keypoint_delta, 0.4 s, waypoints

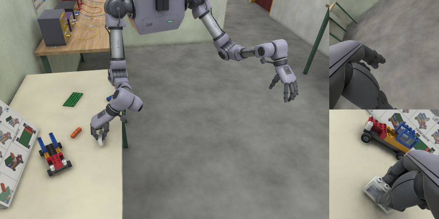R -291 812 813, -7 100 -3, -95 -8 -31, 0, tips 15 41 125, 21 58 125, 5 54 126, -11 40 66, -27 38 59. L 566 712 1021, 0 100 0, -39 0 92, 96, tips 15 12 123, 26 -105 124, 5 -106 125, -16 -106 122, -40 -102 103. Base. Camera 846, 0 62 78, 100 0 0

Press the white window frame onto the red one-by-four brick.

R478464486502499502506499494t504530485i499486494m500485491r500500495l500500497 L500500500 B500500500
